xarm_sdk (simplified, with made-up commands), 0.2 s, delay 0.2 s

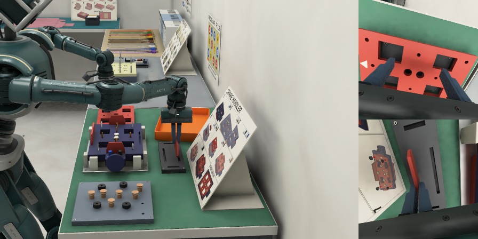R 586 -14 56, 0 -1 -100, -100 0 0, 5. L 319 394 56, 1 0 -100, 0 100 0, 90. Base. Camera 427 -1732 763, 9 94 -34, 100 -9 2
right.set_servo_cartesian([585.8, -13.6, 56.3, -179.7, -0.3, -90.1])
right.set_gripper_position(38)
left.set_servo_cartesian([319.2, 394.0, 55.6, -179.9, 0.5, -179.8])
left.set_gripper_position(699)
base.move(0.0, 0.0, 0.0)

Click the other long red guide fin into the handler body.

right.set_servo_cartesian([514.0, 17.2, 99.8, -179.9, -0.3, -90.1])
right.set_gripper_position(0)
left.set_servo_cartesian([319.1, 393.9, 55.6, -179.9, 0.4, -179.9])
base.move(-0.1, -0.1, 0.0)
